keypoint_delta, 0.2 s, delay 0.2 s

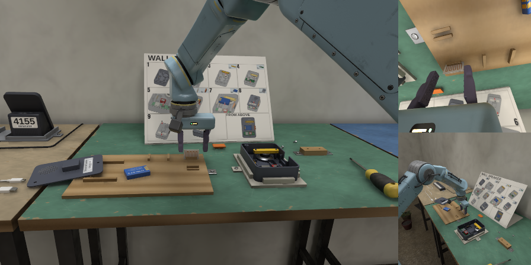R -34 248 628, 0 100 1, -100 0 -10, 52. Base. Camera 1091, 1 31 95, 100 -3 0

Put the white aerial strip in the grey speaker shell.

R500502499462500497541500505 B500500500
